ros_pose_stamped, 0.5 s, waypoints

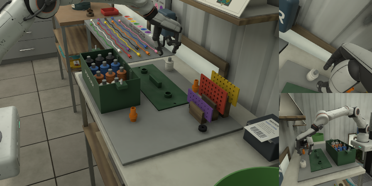R 850 294 120, 6 -2 -100, 99 -11 6, 24, tips 21 35 177, 21 99 178, 9 61 105, -14 57 94, -30 55 85. Base. Camera 321 -763 612, 30 80 -52, 94 -35 0
pose: {position: {x: 0.8505, y: 0.2945, z: 0.1204}, orientation: {x: 0.745, y: 0.667, z: 0.017, w: 0.025}}
gripper: {position: 0.0240}
thumb: {thumb_x: 0.0212, thumb_y: 0.0346, thumb_z: 0.1766}
index: {index_x: 0.0213, index_y: 0.0986, index_z: 0.1783}
middle: {middle_x: 0.0091, middle_y: 0.0612, middle_z: 0.1048}
ring: {ring_x: -0.0143, ring_y: 0.0573, ring_z: 0.0939}
little: {little_x: -0.0302, little_y: 0.0553, little_z: 0.0848}
base: {forward: 0.0000, left: 0.0000, turn_left: 0.000}

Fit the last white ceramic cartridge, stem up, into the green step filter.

pose: {position: {x: 0.8738, y: 0.3062, z: 0.1043}, orientation: {x: 0.748, y: 0.663, z: 0.022, w: 0.031}}
gripper: {position: 0.0243}
thumb: {thumb_x: 0.0213, thumb_y: 0.0343, thumb_z: 0.1766}
index: {index_x: 0.0211, index_y: 0.0979, index_z: 0.1782}
middle: {middle_x: 0.0090, middle_y: 0.0614, middle_z: 0.1052}
ring: {ring_x: -0.0144, ring_y: 0.0574, ring_z: 0.0941}
little: {little_x: -0.0305, little_y: 0.0552, little_z: 0.0849}
base: {forward: -0.0004, left: -0.0003, turn_left: 0.000}
